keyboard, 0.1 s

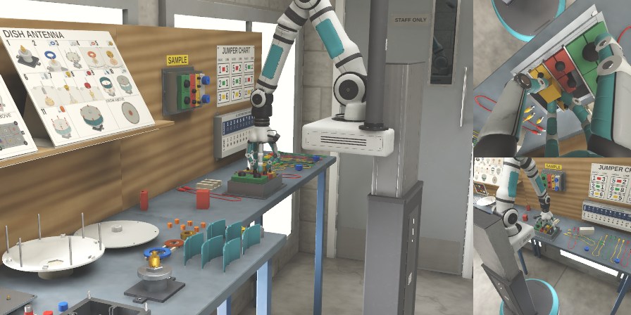R 97 447 2156, 1 100 0, -92 1 39, 30, tips 0 -24 147, 97 -31 140, 13 18 147, -13 18 147, -98 -32 140. Base. Camera 540, 0 19 98, 100 0 0

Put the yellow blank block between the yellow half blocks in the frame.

> thumb 0 -2 0 middle 0 2 0 ring 0 2 0
